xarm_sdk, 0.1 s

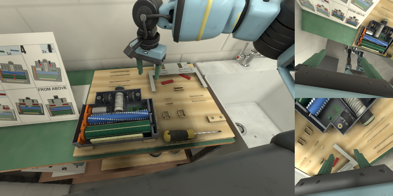R 554 -96 105, 0 -1 -100, 63 78 -1, 62. L 357 278 311, 0 0 -100, 0 -100 0, 110. Base. Head -12 52. Camera 199 -16 412, 60 -13 -79, -21 -98 0
right.set_servo_cartesian([554.1, -96.4, 104.8, -179.6, 0.1, 141.2])
right.set_gripper_position(477)
left.set_servo_cartesian([357.4, 278.2, 310.9, 180.0, 0.0, 0.0])
left.set_gripper_position(850)
base.move(0.0, 0.0, 0.0)
head.move(-12.0, 51.9)

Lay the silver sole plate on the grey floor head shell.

right.set_servo_cartesian([569.7, -121.3, 104.7, -179.6, 0.2, 132.0])
right.set_gripper_position(731)
left.set_servo_cartesian([357.4, 278.4, 310.7, 180.0, 0.0, 0.0])
base.move(-0.2, -0.1, 0.0)
